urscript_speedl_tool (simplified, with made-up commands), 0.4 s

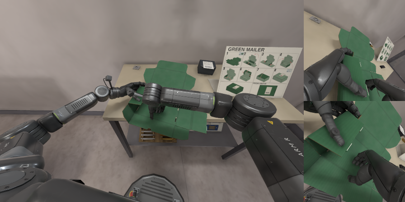R 6 483 349, -6 98 -19, 30 20 93, 41, tips 15 18 124, 21 73 124, 4 75 125, -12 76 121, -27 78 109. L -54 421 462, 94 28 -21, -20 -6 -98, 96, tips 18 26 115, 21 -119 115, 4 -121 117, -12 -121 113, -28 -117 92. Base. Head 13 45. Camera 1385, -1 73 68, 100 1 0

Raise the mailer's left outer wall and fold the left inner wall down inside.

right: speedl(in_tool([0.000, -0.001, 0.000, 0.00, 0.00, 0.00]), a=5)
right: rq_move(131)
right: set_thumb([0.000, 0.000, 0.000])
right: set_index([-0.002, 0.006, 0.003])
right: set_middle([0.000, 0.000, 0.000])
right: set_ring([0.000, 0.000, 0.000])
right: set_little([0.000, 0.000, 0.000])
left: speedl(in_tool([0.000, -0.024, -0.098, 0.00, 0.00, 0.00]), a=5)
left: rq_move(0)
left: set_thumb([-0.005, 0.002, 0.000])
left: set_index([0.000, 0.000, 0.000])
left: set_middle([0.000, 0.000, 0.000])
left: set_ring([0.000, 0.000, 0.000])
left: set_little([0.000, 0.000, 0.000])
set_base([0.000, 0.000, 0.000])
set_head([0.00, 0.00])
